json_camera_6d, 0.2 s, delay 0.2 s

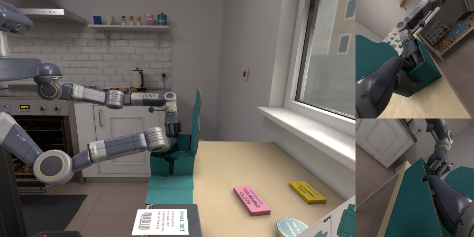R -39 173 923, 23 80 55, 5 -58 81, 0, tips 33 78 94, 29 109 122, 5 40 64, -10 37 59, -22 38 55. L -30 105 993, 13 99 -5, 1 5 100, 12, tips 13 -34 124, 23 -60 125, 4 -60 125, -10 -43 55, -22 -42 50. Base. Camera 1231, 1 -97 -26
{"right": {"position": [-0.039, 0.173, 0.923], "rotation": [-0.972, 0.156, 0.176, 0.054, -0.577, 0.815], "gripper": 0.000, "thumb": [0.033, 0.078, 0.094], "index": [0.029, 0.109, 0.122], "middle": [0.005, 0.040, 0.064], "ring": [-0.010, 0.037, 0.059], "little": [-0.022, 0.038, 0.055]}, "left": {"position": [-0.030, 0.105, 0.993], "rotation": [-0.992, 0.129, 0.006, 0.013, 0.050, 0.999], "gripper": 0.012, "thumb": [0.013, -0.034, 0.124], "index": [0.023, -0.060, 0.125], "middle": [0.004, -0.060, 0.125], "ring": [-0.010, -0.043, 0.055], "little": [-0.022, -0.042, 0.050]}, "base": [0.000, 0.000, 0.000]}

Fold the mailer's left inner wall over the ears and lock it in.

{"right": {"position": [-0.039, 0.170, 0.932], "rotation": [-0.972, 0.156, 0.176, 0.055, -0.578, 0.814], "gripper": 0.000, "thumb": [0.033, 0.078, 0.094], "index": [0.028, 0.109, 0.122], "middle": [0.005, 0.040, 0.064], "ring": [-0.010, 0.037, 0.059], "little": [-0.022, 0.038, 0.055]}, "left": {"position": [-0.030, 0.107, 0.994], "rotation": [-0.993, 0.122, 0.003, 0.009, 0.049, 0.999], "gripper": 0.000, "thumb": [0.019, -0.071, 0.104], "index": [0.021, -0.046, 0.119], "middle": [0.005, -0.038, 0.112], "ring": [-0.010, -0.043, 0.056], "little": [-0.022, -0.042, 0.050]}, "base": [0.000, 0.000, 0.000]}
